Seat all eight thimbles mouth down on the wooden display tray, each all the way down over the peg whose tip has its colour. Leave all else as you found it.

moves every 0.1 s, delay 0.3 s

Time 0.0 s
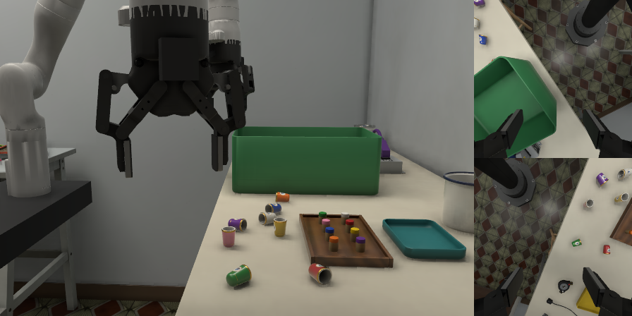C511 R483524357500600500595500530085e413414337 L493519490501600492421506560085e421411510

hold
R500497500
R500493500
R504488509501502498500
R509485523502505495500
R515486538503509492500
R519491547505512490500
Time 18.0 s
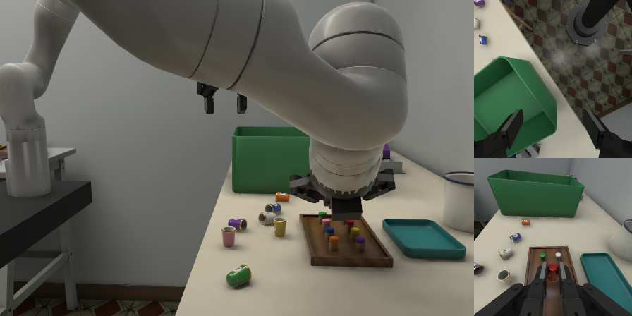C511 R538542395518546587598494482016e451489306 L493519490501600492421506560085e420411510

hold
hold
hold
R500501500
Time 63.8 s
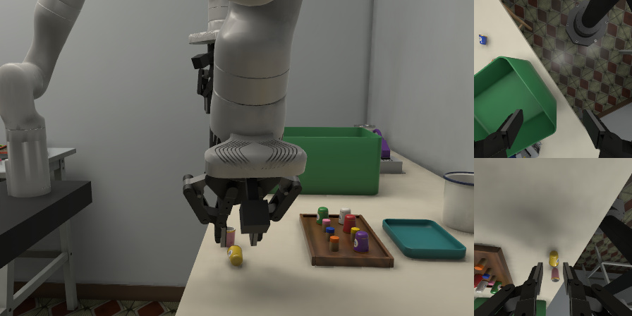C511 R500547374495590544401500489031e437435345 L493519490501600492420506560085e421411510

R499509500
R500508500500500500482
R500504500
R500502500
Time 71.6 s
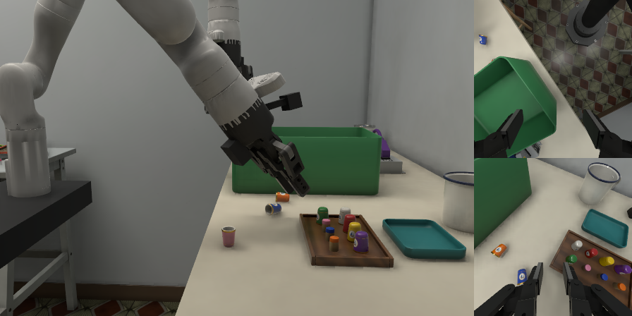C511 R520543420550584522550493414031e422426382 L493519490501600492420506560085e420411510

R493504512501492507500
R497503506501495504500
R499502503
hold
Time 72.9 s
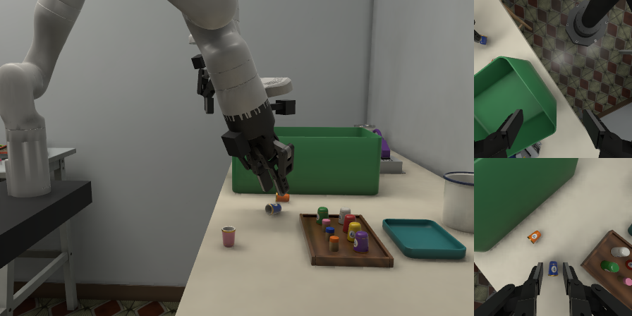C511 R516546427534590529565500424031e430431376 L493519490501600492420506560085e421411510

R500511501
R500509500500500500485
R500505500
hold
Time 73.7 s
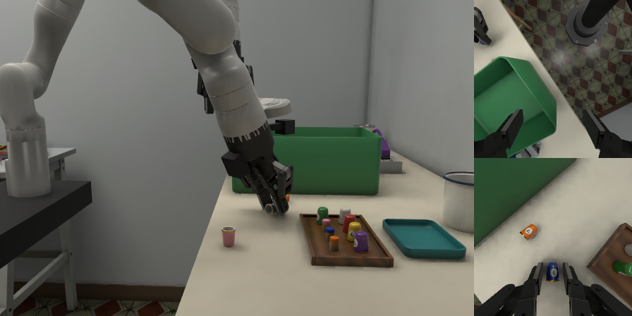C511 R516554427534590528564499423022e432434377 L493519490501600492420506560085e421411510

hold
hold
R500495500
R500491499500502501500
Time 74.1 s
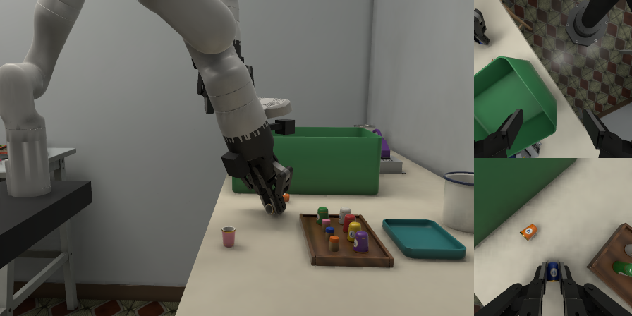C511 R516554427534590528564499423018e432434377 L493519490501600492420506560085e421411510

R499486497500509504500
R496487495499517507500
R494491494499521508500e485498529
R495496494499522507500
R495499494498523506500
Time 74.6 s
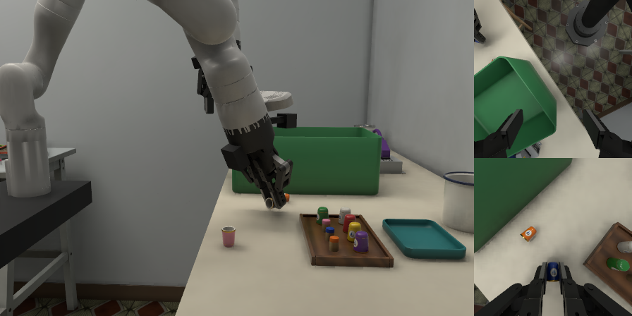C511 R515549426532591525556502417018e429432381 L493519490501600492420506560085e421411510

R495500494498523506500
R494500494498523506500
R495501493498523505500
R495501494498523504500
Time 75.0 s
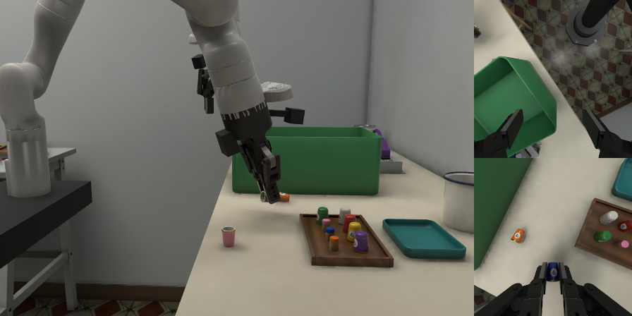C511 R513547423529595513524506403018e424434393 L493519490501600492420506560085e421411510

R495501494497523504500
R495501493496523503500
R494501493496524502500
R495500493497524501500
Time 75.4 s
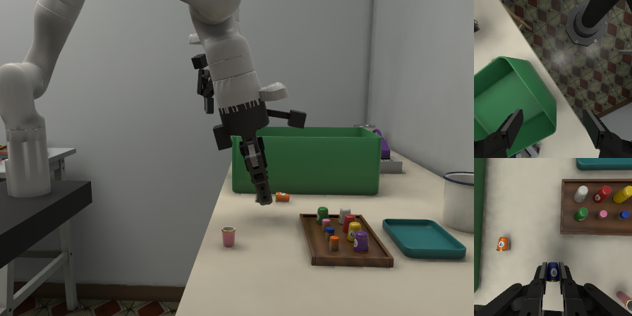C511 R511547420524597501488504401018e422438401 L493519490501600492420505560085e421411510

R495501493496524501500
R495501493496524501500
R494501494496524500500
R495500492495524498500
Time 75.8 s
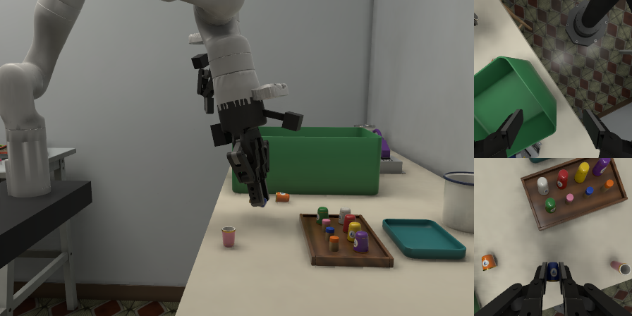C511 R508547416519597486448498415018e421443409 L493519490501600492420506560085e421411510

R495501493495524498500
R494501494495524497500
R495501492494524497500
R495502493494523496500
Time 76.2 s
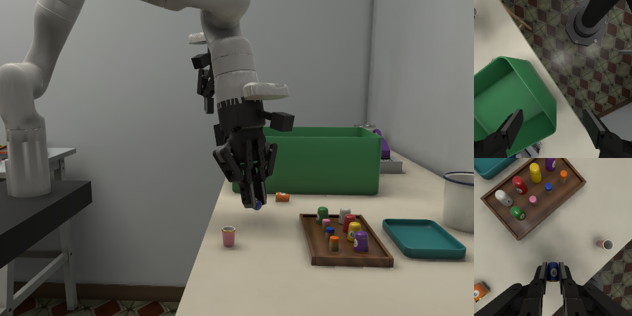C511 R506547413514596475423495436018e422451415 L493519490501600492421506560085e421411510

R495505493493523496500
R495509493494521495500
R496513494495517496500
R498513496497509498500
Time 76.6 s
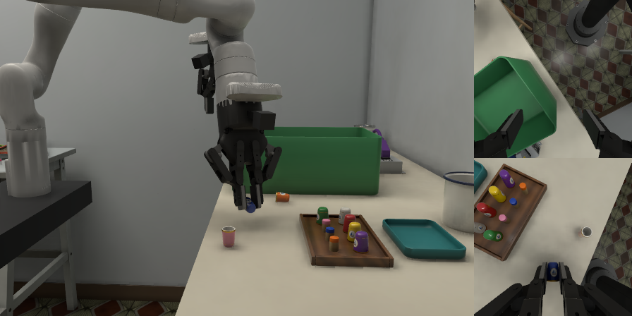C511 R504548410508593463405496469018e423459419 L493519490501600492420506560085e421411510

R500510499499502500513
R501505499
hold
hold
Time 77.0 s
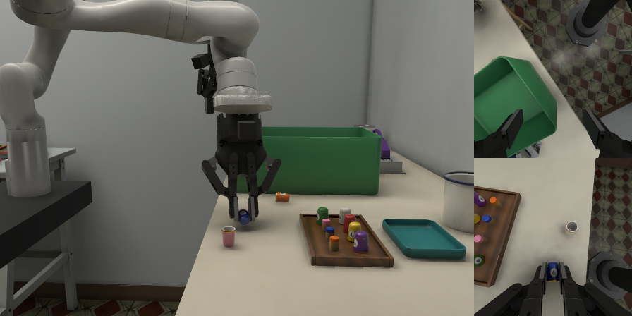C511 R502553408504590456401500489018e425466421 L493519490501600492420506560085e421411510

hold
hold
hold
hold
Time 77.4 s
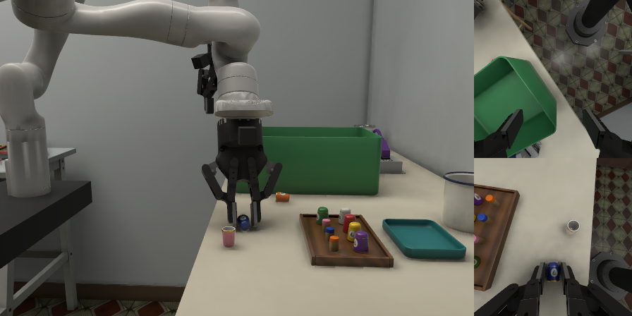C511 R502554408504590456401499489031e425466421 L493519490501600492420506560085e421411510

R500495500 L501499503500500498500
R500490500502500500500 L501499508501500496500
R500485499514500501500 L503499518501499492500
R500485496527500503500e502449464 L504500525502499488500
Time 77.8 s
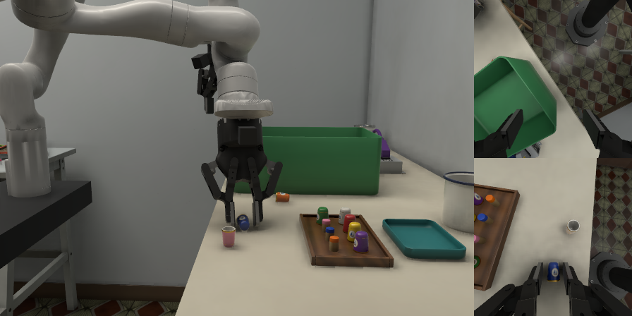C511 R502552408504590457401499489031e425466421 L494519491503600493421507561085e420411511

R501488493533501503500 L504499529502499487500
R499496497535500504500 L504499527502499487500
R500499497534500504500 L504500528502498487500
R501498496533501503500 L504499524502499487500
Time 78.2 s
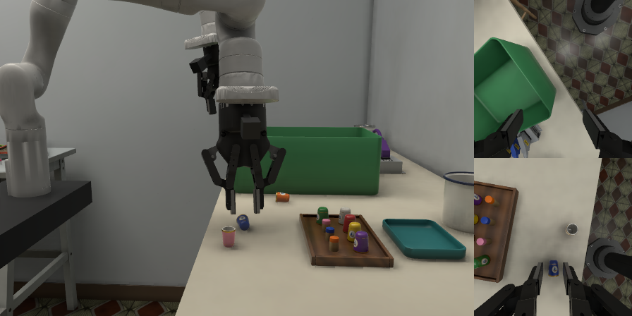C511 R502547407501599488401500489031e426448407 L495519500517598495422517560085e411406514

R501499498527500502500 L503499520502499490500
R501499498519500501500 L502500513501500494500
R500499501512500501500 L501500507501500497500
hold
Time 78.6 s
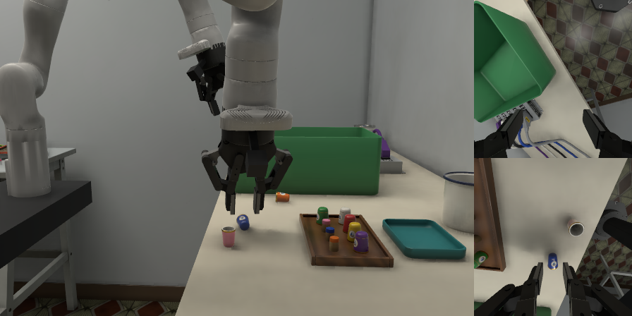C511 R503547405496594533401500489031e434439383 L497519511534594498425529559085e402403516

L500500500500500499500
R500501500501500500500
hold
R500500499
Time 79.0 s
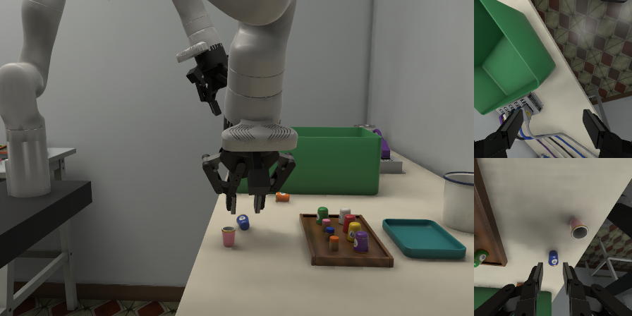C511 R503547406495590543401500489031e437439377 L497519513537593499426531559085e401402517

hold
hold
R500504500
R500509499
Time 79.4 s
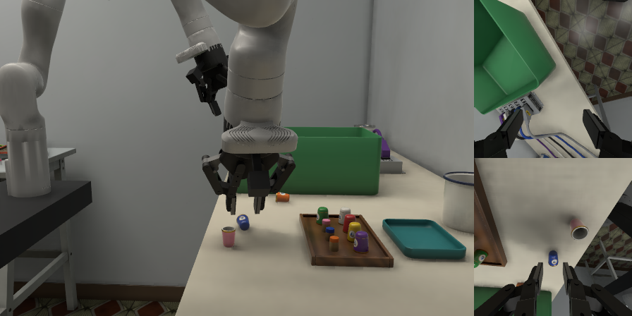C511 R503547406495590544401500489031e437439376 L497519512538593499426531559085e401402517

R499512499500499501500
R500511499
R500508500
R500507500500500500483
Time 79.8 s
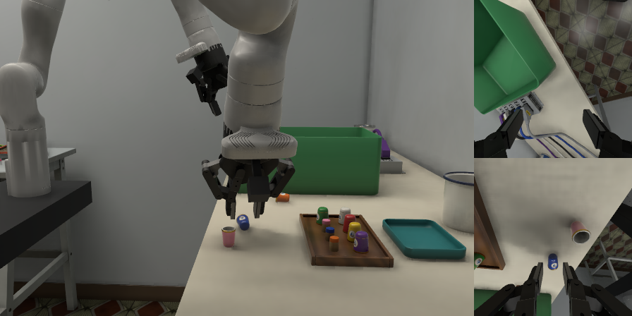C511 R502550405494590544401499488031e438441376 L497519512538593499426531559085e401402517

R500504500
R500502500
hold
hold
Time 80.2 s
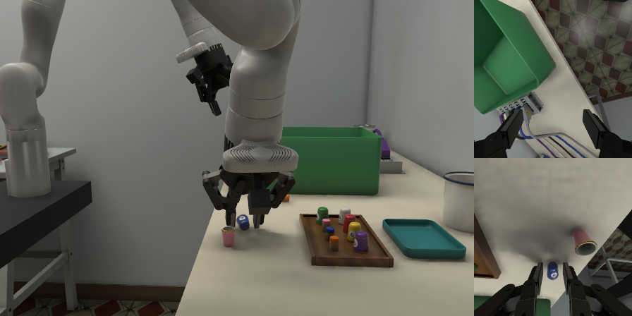C511 R502553405494590544401499488031e439443376 L497519512538593499426531559085e401402517

R500500500500500500494
hold
hold
hold
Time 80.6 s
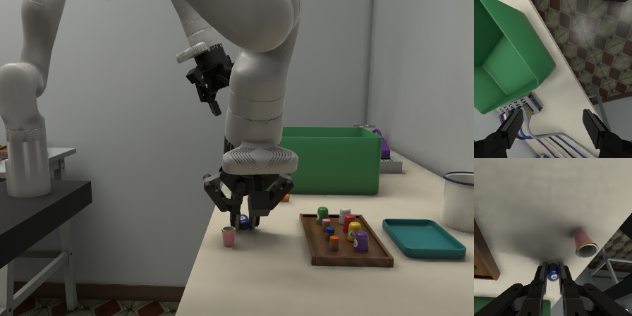C511 R502554405494590544401500488017e439443376 L497519512538593499426531559085e401402517

R500495500
R501489500499500499500
R504477498497497493500
R507472497495494487500e476474509
R510478495492492482500e472473513
R511491494490490480500e473477513 L500500500
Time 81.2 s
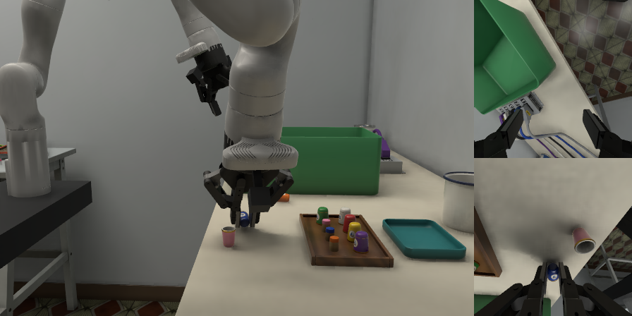C511 R503550405496590543401501487017e436439377 L497519512538593499426531559085e401402517

R511498494489490480500e475482515
R513498493488491480500e476485517
R512499494487491481500e478488517
R511500494486491482500
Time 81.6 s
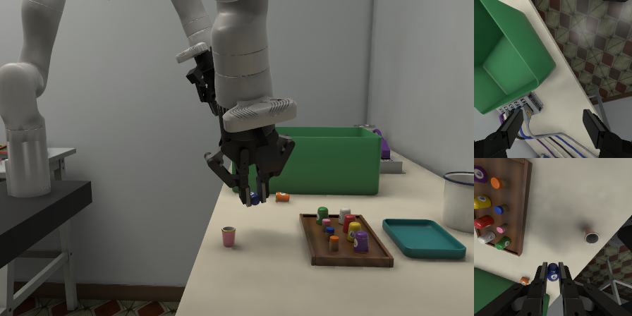C511 R507543403516593533407526472017e425429382 L497519512538593499426531559085e401402517

R511500495485491482500
R511501495484491483500
R512501494483491483500
R513502493481491483500e487508531
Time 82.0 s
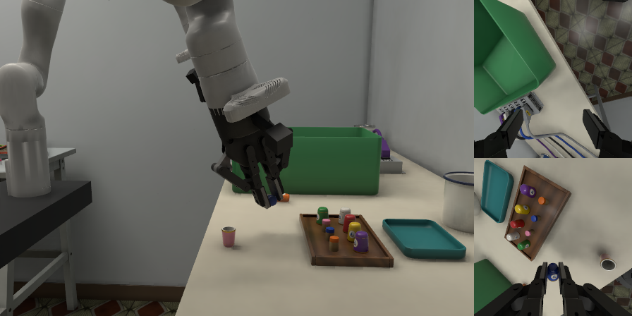C511 R513542400541590517425544450017e417425388 L497519512538593499426531559085e401402517

R513502494480492484500e487515540
R514503493476492483500e487522546
R517503490471492481500
R518504491469492482500
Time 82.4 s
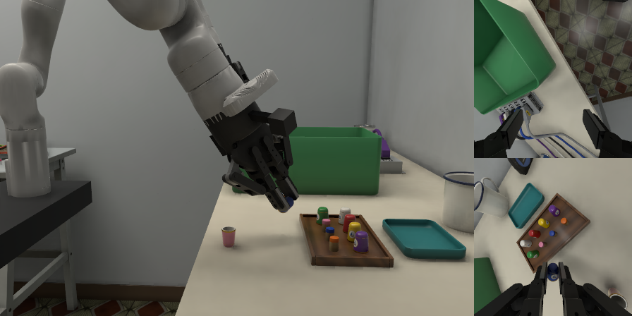C511 R518542398559581503443544431017e411427400 L497519512538593499426531559085e401402517

R517502493470494484500
R514501494474496487500
R511500496480498490500
R508500497486499493500
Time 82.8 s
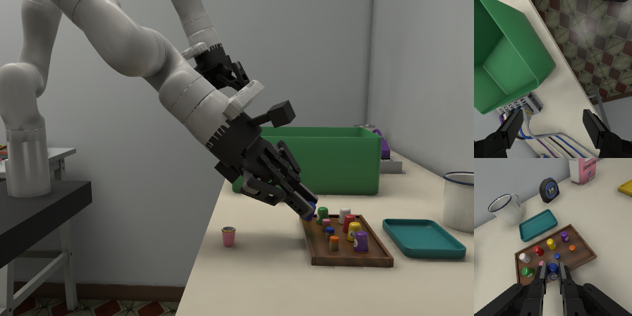C511 R527543393580557479463518409017e405446425 L497519512538593499426531559085e401402517

R504501500492499496500
R502501500496500498500
R501501499498500499500
hold
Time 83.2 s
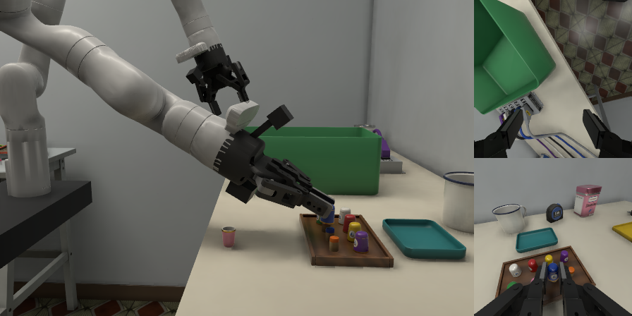C511 R530543392586542470467501406017e399468440 L497519512538593499426531559085e401402517

hold
hold
hold
R499502499499500499500
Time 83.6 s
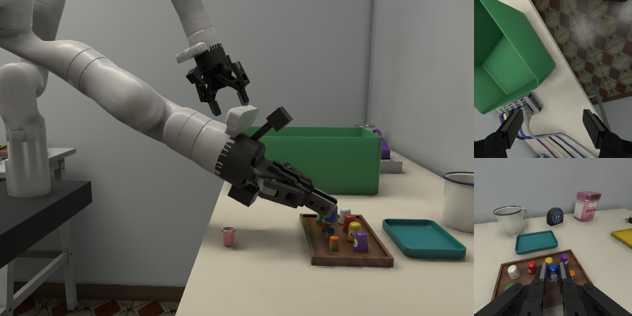C511 R530543392586541470467500406017e399470441 L497519512538593499426531559085e401402517

R498503499499500497500
R498505500
R500506500
R501506500
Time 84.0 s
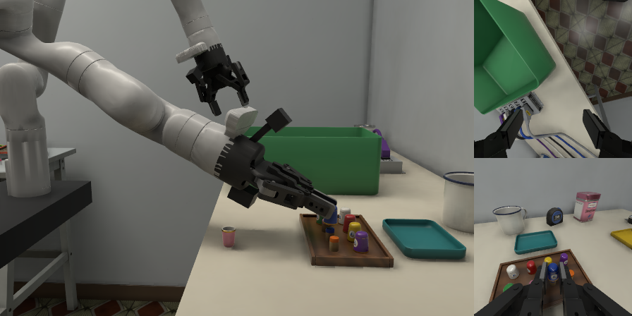C511 R530544392587539469467500406017e399472442 L497519512538593499426531559085e401402517

R500506499e502504500
R500505500e502503500
R500506499e502503500
R500506500e501504500
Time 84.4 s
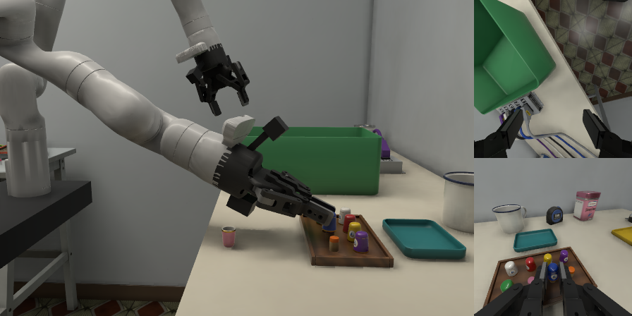C511 R530547392587538469467500406017e399474442 L497519512538593499426531559085e401402517

R500506500e501504501
R500505500500500500510e501504501
R500504500500500500508e501502500
Re500501500
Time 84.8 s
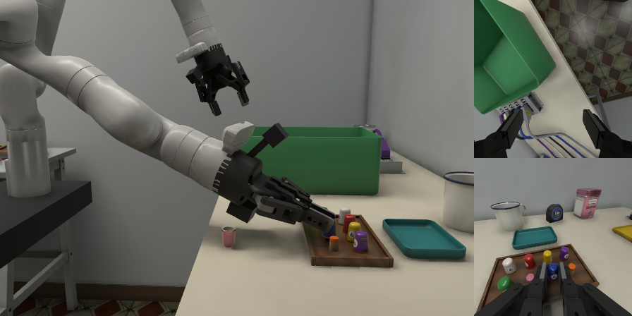C511 R530549391587538469467500406017e400476443 L497519512538593499426531559085e401402517

Re500500500
hold
R500500500
hold
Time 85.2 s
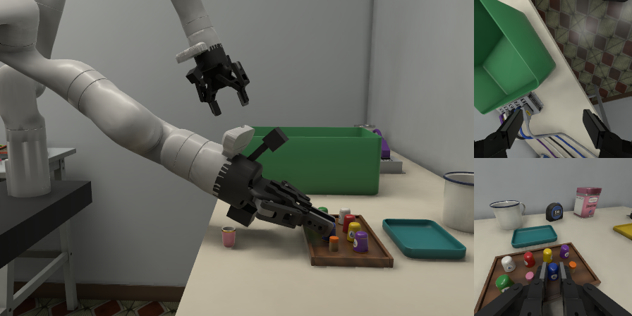C511 R530550391587538469467500406027e400477443 L497519512538593499426531559085e401402517

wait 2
R500495500
R499491500502501500500
R495487500511503500500
R489487499522505500500
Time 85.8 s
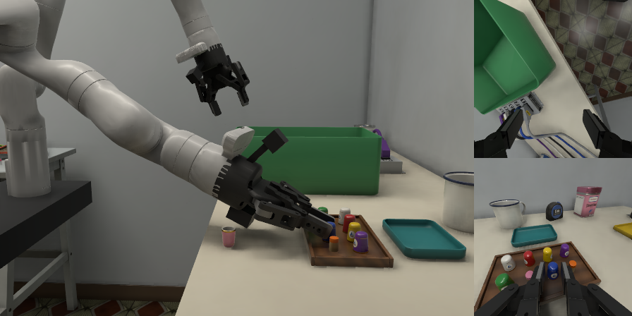C511 R530550391587538469467500406025e400476443 L497519512538593499426531559085e401402517

R486489497530508501500
R483496499534510503507
R483497500536512503500
R483498499536513504500
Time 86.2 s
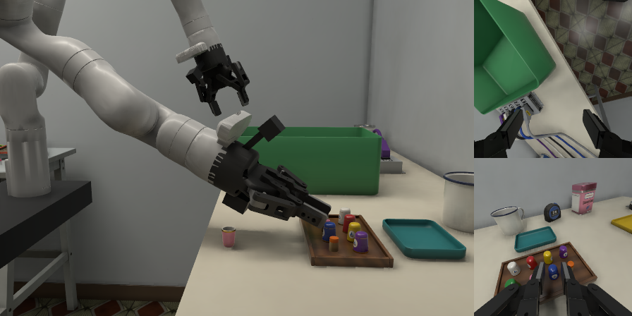C511 R525545391585547475459527413025e404453430 L497519512538593499426531559085e401402517

R482498499535515506500
R482498500535516508500
R482499500534517509500
R482500496533518510500
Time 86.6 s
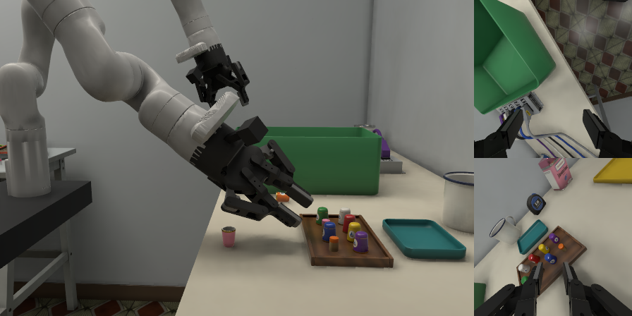C511 R519544391579560486444560443032e411429403 L497519512538593499426531559085e401402517

R482500499532519511500
R483498497530521512500
R482500500529521514500
R483501498528522515500
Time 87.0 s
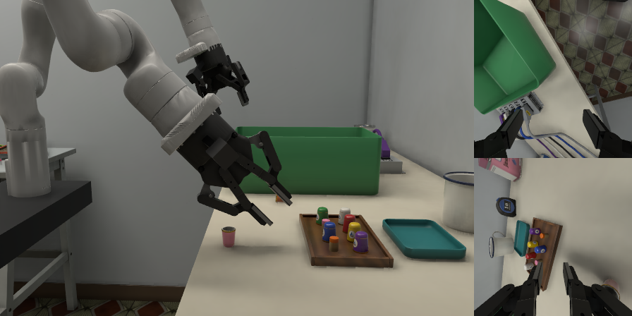C511 R510544390568573501427568496032e414418379 L497519512538593499426531559085e401402517

R485501498525521515500
R485501498522520515500
R486502499520519514500e500500501
R487504498517518514500e504502498
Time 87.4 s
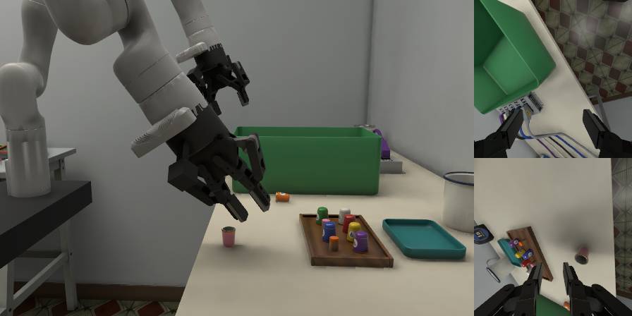C511 R503543390554583514423543547032e411415372 L497519512538593499426531559085e401402517

R490504498513514512500e505503500
R493504499509510509500
R496503498505506505500
R498502499502502503500
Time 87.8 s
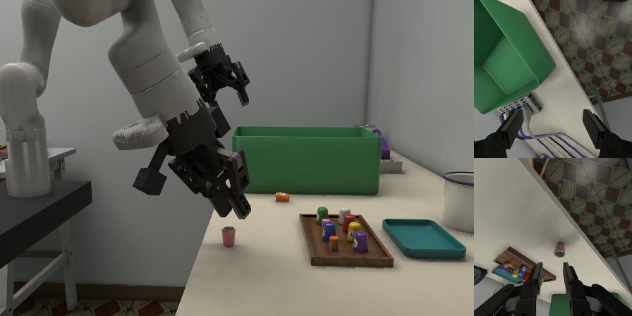C511 R497544390542587525435510576032e411415373 L497519512538593499426531559085e401402517

hold
hold
hold
R500506500500500499500
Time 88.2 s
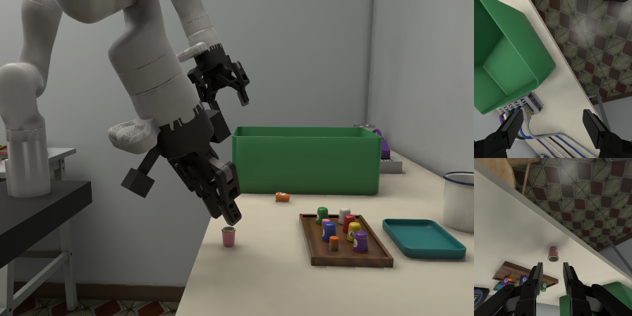C511 R495545389538588528441500581032e412416373 L497519512538593499426531559085e401402517

R500512500
R499516499
R500514500
R500512499
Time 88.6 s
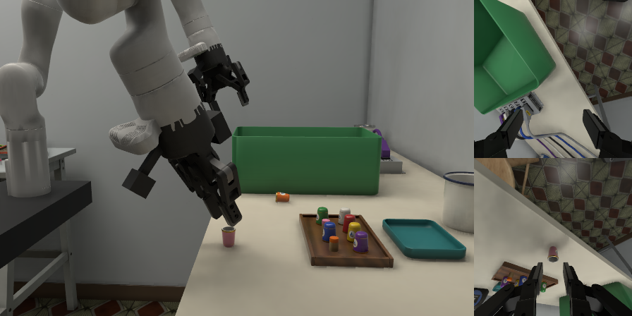C511 R495548389538588528441500581032e414417372 L497519512538593499426531559085e401402517

R500509500500500500484
R500505499
hold
hold
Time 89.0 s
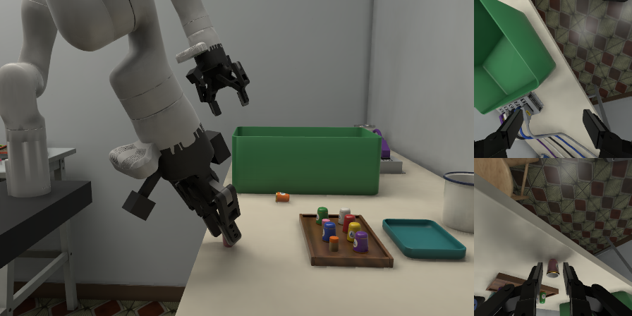C511 R495553389538588528441500581032e418419371 L497519512538593499426531559085e401402517

hold
hold
hold
R500500500501500500495
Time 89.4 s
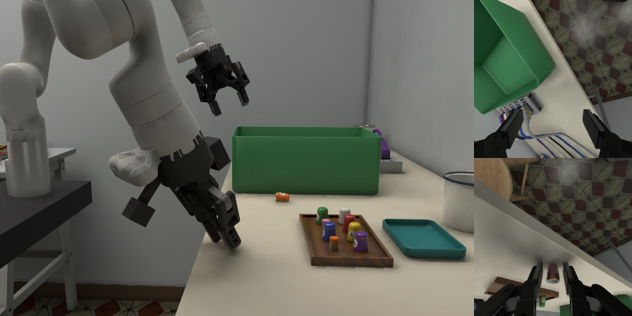C511 R495554389539588528441500581019e418419370 L497519512538593499426531559085e401402517

hold
R500501500500500500500
hold
hold
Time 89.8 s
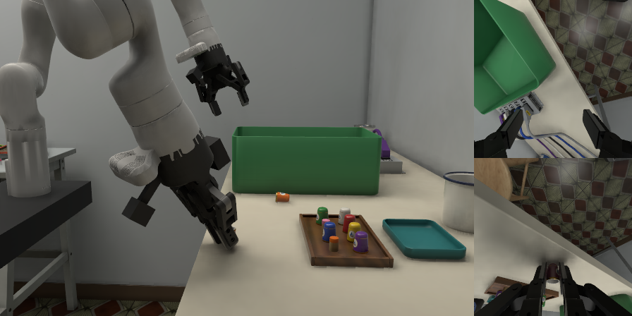C511 R495553389539588528441500581018e418419369 L497519512538593499426531559085e401402517

R500496500
R500491500499499500500
R501487499493497499500e486496524
R502488499487495499500
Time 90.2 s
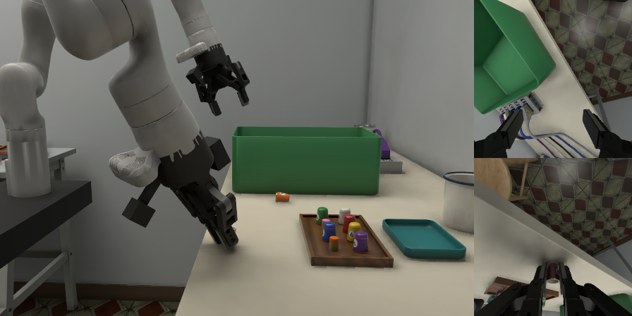C511 R495554389539588528441500581018e418419370 L497519512538593499426531559085e401402517

R502491500483493500500
R503495498480492500500
R503499498478491501500
R504500498476490502500
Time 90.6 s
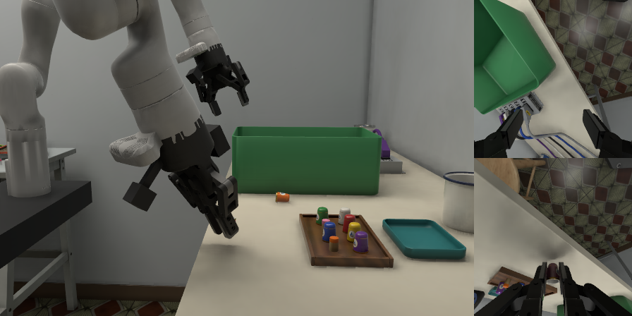C511 R495548389538590519436511576018e411418383 L497519512538593499426531559085e401402517

R504501497474489504500
R504501497470487506500
R505501497468486508500
R505501498468487511500
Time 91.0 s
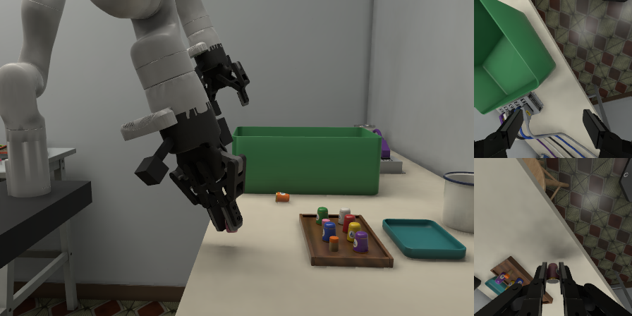C511 R496547388535594494425531558018e406427406 L497519512538593499426531559085e401402517

R505501496469488513500
R505502496471489514500
R505502496473490515500
R504503496475491517500
